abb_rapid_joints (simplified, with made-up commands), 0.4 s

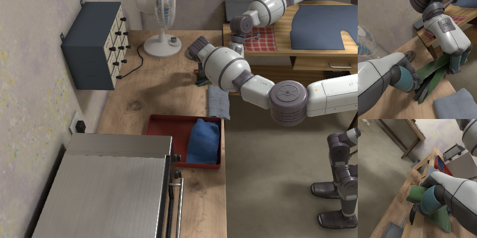R joints 83 61 -71 103 96 -50 -65, 687 -238 816, 26 0 -97, 0 100 0, 10, tips 21 43 153, 30 73 155, 6 74 154. L joints 102 9 -82 61 98 -58 -42, 817 -198 868, -1 -1 -100, -6 100 -1, 0, tips 16 -54 152, 27 -64 155, 5 -61 155. Torso joints 438. Base. Camera 791 1004 1855, 9 -67 -74, -100 -9 -4
T_ROB_R: MoveAbsJ [83.3,60.6,-71.0,103.0,96.4,-50.5,-64.7], v10, fine, tool0;
T_ROB_R: g_MoveTo 10.2;
T_ROB_R: Set_thumb [21.4,42.7,153.0];
T_ROB_R: Set_index [30.1,73.0,154.5];
T_ROB_R: Set_middle [6.2,73.6,154.1];
T_ROB_L: MoveAbsJ [101.8,8.6,-81.8,61.4,98.1,-57.9,-41.8], v10, fine, tool0;
T_ROB_L: g_MoveTo 0.0;
T_ROB_L: Set_thumb [15.7,-53.6,152.2];
T_ROB_L: Set_index [27.3,-63.9,154.9];
T_ROB_L: Set_middle [5.0,-60.7,154.5];
Set_torso [438.0];
Set_base [0.0,0.0,0.0];

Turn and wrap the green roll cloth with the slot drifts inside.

T_ROB_R: g_MoveTo 9.8;
T_ROB_R: Set_thumb [21.3,43.0,152.9];
T_ROB_R: Set_middle [6.3,73.3,154.0];
T_ROB_L: MoveAbsJ [102.5,9.8,-82.7,63.1,96.8,-59.0,-39.2], v40, fine, tool0;
T_ROB_L: Set_thumb [23.7,-75.5,143.7];
T_ROB_L: Set_index [28.5,-44.9,147.8];
T_ROB_L: Set_middle [6.6,-52.6,150.2];
Set_base [0.2,-0.1,0.0];
